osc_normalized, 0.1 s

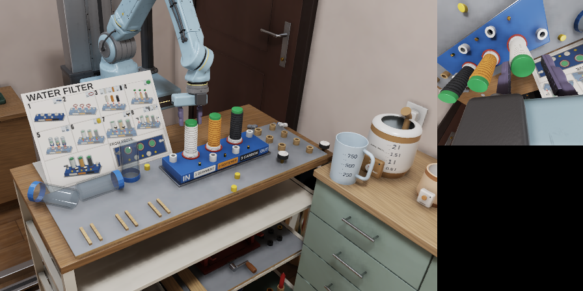R 573 34 981, 18 -8 -98, -25 -97 3, 47. Base. Camera 1547 -616 1584, -69 52 -51, 58 81 5

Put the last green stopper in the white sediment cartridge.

[-0.002, 0.006, 0.012, 0.000, 0.000, 0.000, -0.31, 0.000, 0.000, 0.000]
